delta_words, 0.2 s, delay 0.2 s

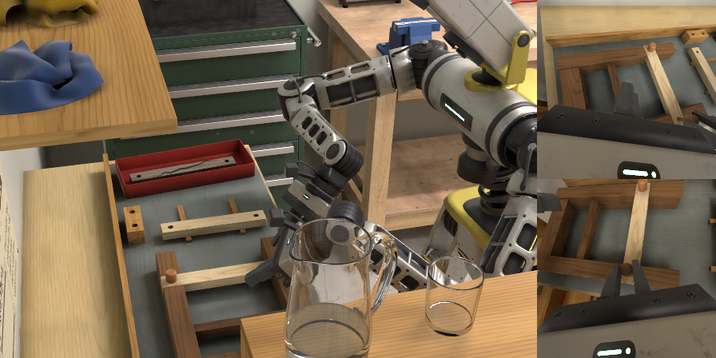R 28 945 1291, -58 73 -37, -54 0 84, 21. L -26 906 1139, -73 67 15, 20 0 98, 0. Base. Camera 1910, 0 52 85, 100 0 0

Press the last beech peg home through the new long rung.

R left 1 down 19 close 21 B500500500
